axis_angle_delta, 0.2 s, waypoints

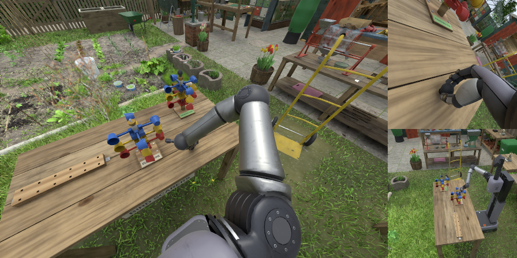R 449 -245 33, 0 1 -100, 48 -88 -1, 22, tips 13 21 104, 20 55 106, 5 56 105, -8 34 52. Base. Head -33 50. Camera 116 -44 645, 54 -35 -77, -54 -84 0

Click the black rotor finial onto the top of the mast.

position: 0.0 0.1 2.8; rotation: -0.65 -0.75 0.14 0.1; gripper: 0.7; thumb: 0.1 1.6 -0.4; index: -0.1 -0.9 -0.3; middle: -0.1 -0.8 -0.3; ring: 0.0 0.0 -0.2
head: 0.1 0.0
